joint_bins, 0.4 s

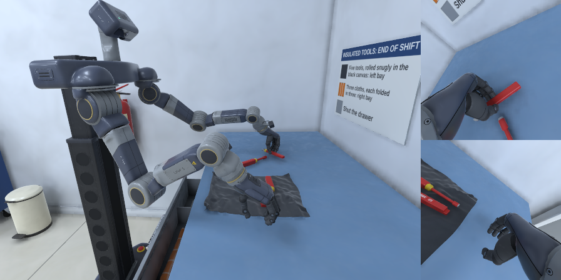R joints 19 33 3 88 15 -87 -17, 563 -322 892, 0 7 -100, 100 0 0, 36, tips 15 21 124, 21 72 125, 4 72 125, -13 72 122, -27 75 109. L joints 23 58 -49 52 14 -69 51, 700 276 859, 3 -4 -100, -84 -54 0, 14, tips 15 -30 125, 21 -59 126, 4 -58 126, -13 -58 121, -27 -55 109. Torso joints 568. Base. Camera 503 -864 1282, -11 95 -30, 99 11 -4

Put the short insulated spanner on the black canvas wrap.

128 128 128 128 128 128 128 97 128 128 128 128 128 128 128 128 128 128 128 128 128 128 128 123 127 129 154 129 106 127 0 128 128 128 128 128 128 128 128 128 128 128 128 128 128 128 128 128 128 128
